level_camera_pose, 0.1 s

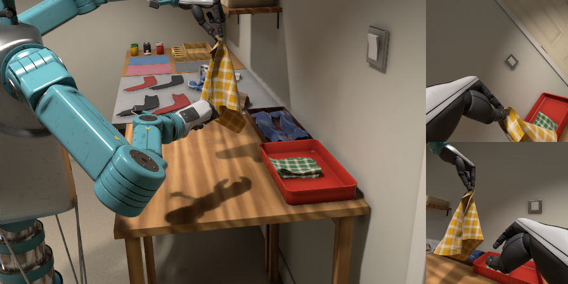R -32 401 1167, 24 54 80, 83 -55 13, 11, tips 15 29 124, 15 65 126, 6 44 75. L 9 201 1320, 41 91 -7, -89 42 16, 0, tips 14 -37 125, 17 -51 125, 7 -45 63. Base. Camera 603, -1 37 93, 100 3 0
R492600542524554580583445513011t500500500i500500500m500500500 L502550580541591493411542516000t500500500i500500500m500500500 B500500500

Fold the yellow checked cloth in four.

R491600544528546584585448500011 Lt502483494i502513495
